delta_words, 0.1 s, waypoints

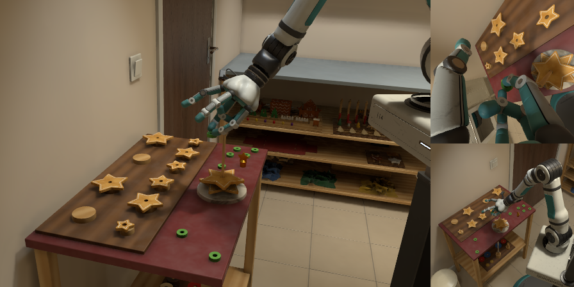R 9 353 960, -62 75 -23, 78 53 -33, 70, tips 0 -93 146, 14 -5 147, -12 -17 93, -9 12 148, -86 -28 147. Base. Camera 566, 1 38 92, 100 -4 0

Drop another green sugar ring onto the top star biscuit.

R right 20 up 18 away 30 cw 3 close 15t500500500i493505496m500500500r506495496l500500500 B500501500
